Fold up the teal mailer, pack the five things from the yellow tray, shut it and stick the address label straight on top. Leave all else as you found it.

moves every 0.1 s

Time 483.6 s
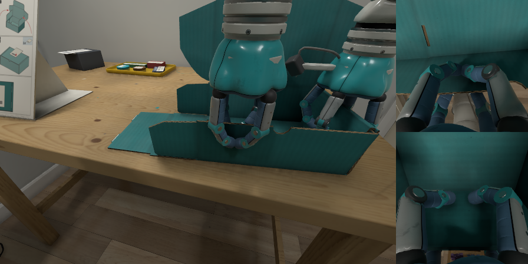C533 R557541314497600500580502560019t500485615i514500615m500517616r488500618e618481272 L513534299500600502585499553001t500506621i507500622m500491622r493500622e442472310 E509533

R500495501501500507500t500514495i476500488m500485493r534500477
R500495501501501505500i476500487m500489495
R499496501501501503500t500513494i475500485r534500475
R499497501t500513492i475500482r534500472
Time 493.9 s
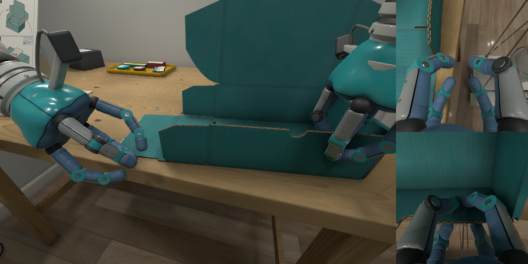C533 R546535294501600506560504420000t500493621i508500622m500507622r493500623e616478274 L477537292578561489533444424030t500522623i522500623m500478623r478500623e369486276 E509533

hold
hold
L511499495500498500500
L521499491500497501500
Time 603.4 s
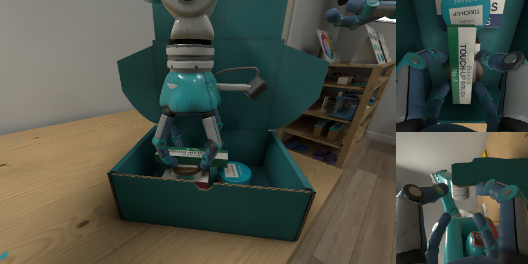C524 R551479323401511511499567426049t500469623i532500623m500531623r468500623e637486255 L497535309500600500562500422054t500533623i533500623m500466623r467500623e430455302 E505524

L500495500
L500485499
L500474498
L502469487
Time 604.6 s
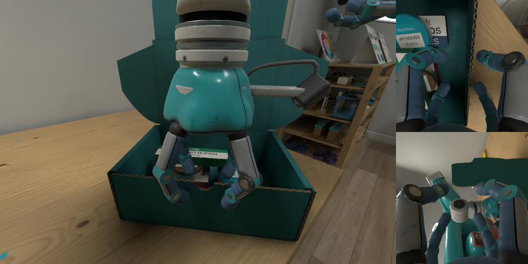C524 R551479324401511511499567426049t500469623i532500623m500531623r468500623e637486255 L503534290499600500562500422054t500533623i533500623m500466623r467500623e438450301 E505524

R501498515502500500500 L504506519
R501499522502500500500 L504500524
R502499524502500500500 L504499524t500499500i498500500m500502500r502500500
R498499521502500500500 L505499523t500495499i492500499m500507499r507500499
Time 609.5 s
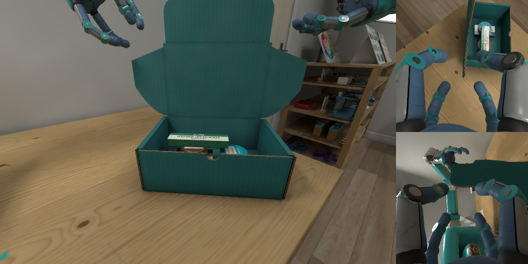C524 R543480338401510511500570429049t500469623i532500623m500531623r468500623e627488268 L465488345569572499552449431053t500533623i533500623m500467623r466500623e388472290 E505524

R464498506501497500500t500504500
R465498505501498500500t500504500i495500500m500495500r505500500
R476499503t500504500i495500500m500495500r505500500
R488498500501499500500t500504500i495500500m500495500r505500500
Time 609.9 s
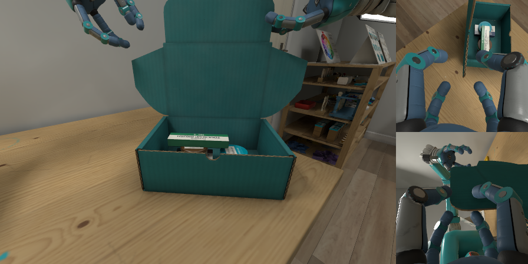C524 R530480340401510507502571429038t500474623i526500623m500526623r474500623e619489275 L465488346569572499552449431053t500533623i533500623m500467623r466500623e388472290 E505524

R496498496505500499500t500504500i495500500m500495500r505500500 L500498499
R498499491510500499500t500504500i495500500m500495500r505500500
R499499487514500499500t500504500i495500500m500495500r505500500
R500500485517500499500t500504500i495500500m500495500r505500500
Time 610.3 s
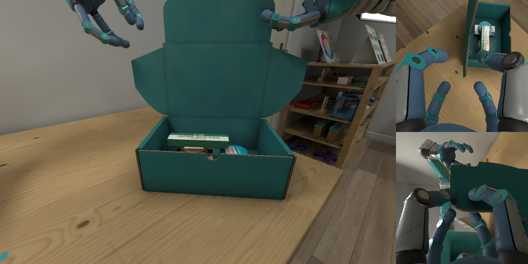C524 R528480337401510508503579439028t500479623i520500623m500520623r480500623e620490274 L465488346569572499552449431053t500533623i533500623m500467623r466500623e388472290 E505524

R499502482522500498500t500504500i495500500m500495500r505500500
R498503479525500498500t500499500i495500500m500495500r505500500
R499505480525500498500i495500500m500495500r505500500
R499506483525500498500i495500500m500495500r505500500
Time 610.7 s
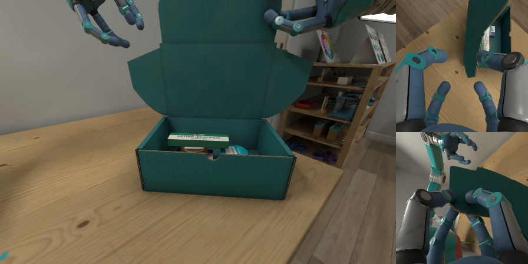C524 R528482329401509511505595469022t500479623i515500623m500515623r485500623e624495269 L465488346569572499552449431053t500533623i533500623m500467623r466500623e388472290 E505524

R499509482530500497500i495500500m500495500r506500500
R498512480536500497500i495500500m500494500r506500500
R498514483538500497500i494500500m500494500r506500500
R499517488539500497500t500503499i494500500m500494500r506500500
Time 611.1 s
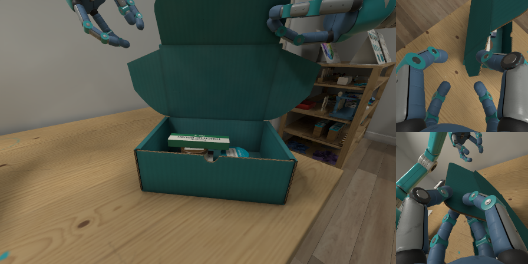C524 R528487322401505515508598519021t500474624i510500624m500509624r491500624e625505262 L465488346569572499552449431053t500533623i533500623m500467623r466500623e388472290 E505524

R499519493539500496500i498500499m500495499r505500499e492531486
R500522496539500496500t500516493i482500488m500484489r517500489e489531487
R500522499540500496500t500527486i468500474m500472475r530500474
R501522502539501496500t500532480i461500462m500465463r536500462
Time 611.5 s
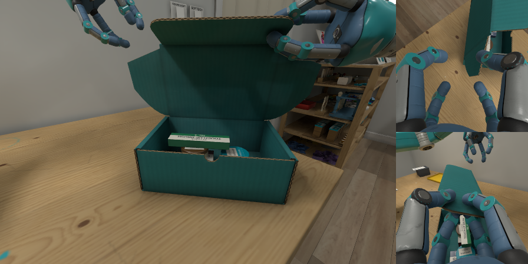C524 R527494320401500516511571570008t500484620i509500624m500506623r495500623e621518257 L465488346569572499552449431053t500533623i533500623m500467623r466500623e388472290 E505524

R502522505538501496500t500522486m500465465r534500465
R501520506537500497500t500516490
R501518506531500497500t500514490i463500464
R501516506522500497500
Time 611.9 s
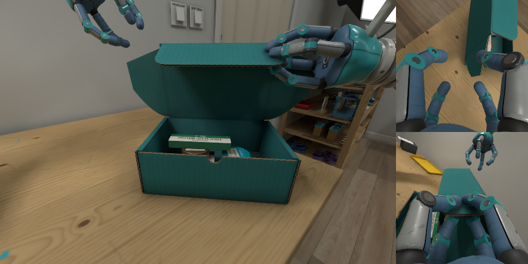C524 R527500321401494516514524596003t500489618i509500623m500505622r495500622e612529254 L465488346569572499552449431053t500533623i533500623m500467623r466500623e388472290 E505524

R501512505511500498500
hold
hold
R500507502498499499500t500514491i462501463m501465464
hold
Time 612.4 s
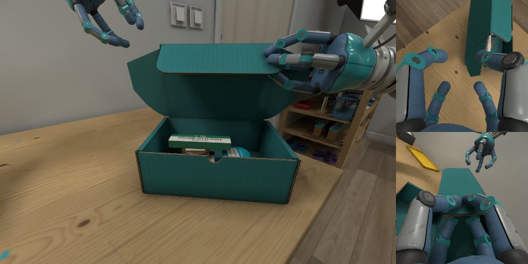C524 R527501322402493516515512598003t500489618i509500623m500505622r495500622e610531254 L465488346569572499552449431053t500533623i533500623m500467623r466500623e388472290 E505524

Ri462501463m501465464
Ri462501463m501465464
Rt501513491i462502463m501465464
Rt501513491i462502463m501465464
Rt501513491i462502462m502465463
Rt501513491i462502462m502465463
Rt501513492i462502462m502465463
R500506502496499499500t501510494i468502474m502471474r528500476 Lt500496500i496500500m500504500r504500500
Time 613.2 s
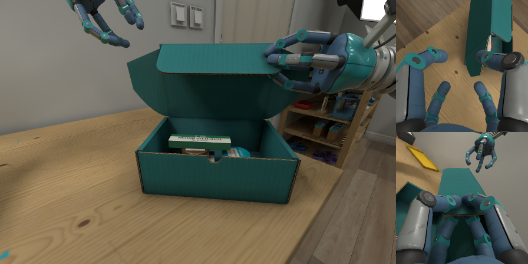C524 R528501322402493516515512598003t500489619i509500623m500505622r495500622e610531253 L465488346569572499552449431052t500533623i533500623m500467623r466500623e388472290 E505524

R500504500490499500500t500503498i487501493m501488493r511500493 Lt500497499i495500499m500504499r504500499
R500500499482499501500t500499500i501500500m500501500r499500500 Lt500492498i488500497m500512497r512500497
R500496498477499501500t500498500i502500500m500502500r498500500 Lt500499500i498500500m500502500r502500500
R499491498474499502500t500497500i502500499m500503499r498500499 Lt500494499i492500498m500508498r508500498
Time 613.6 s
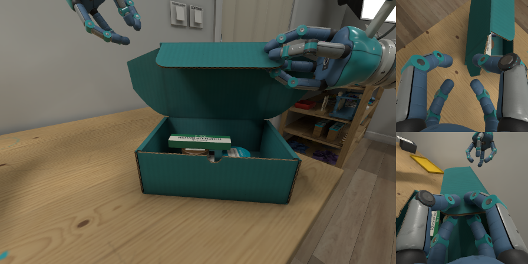C524 R528500321402496517514536592007t500487619i513500625m500508623r492500623e613528253 L465488346569572499552449431040t500527622i526500622m500474622r474500622e388472290 E505524

R499487498472499502500t500496500i502500499m500503499r497500499 Lt500502502i504500502m500496502r497500502
R499485499470499503500t500483503i516500498m500518500r482500500 Lt500502501i504500501
R500483501467499503500t500476504i520500498m500520501r480500501
R501482502465499503500t500475503i517500499
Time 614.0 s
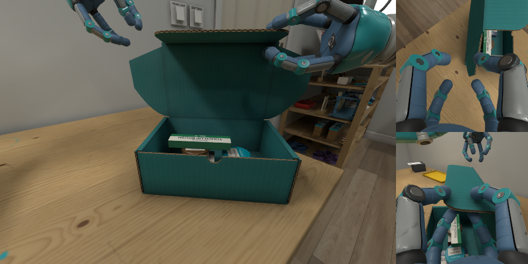C524 R528494322401500517512573567042t500468622i527500622m500523623r477500623e619520257 L465488346569572499552449431044t500529623i529500623m500471623r472500623e388472290 E505524

R504482504467500503500t500481501i507500500 Lr499500500
R507484504470500502500t500498501i500500501r496500500
R515487502477500502500t500509501e514478501
R524490500484500502500t500513500
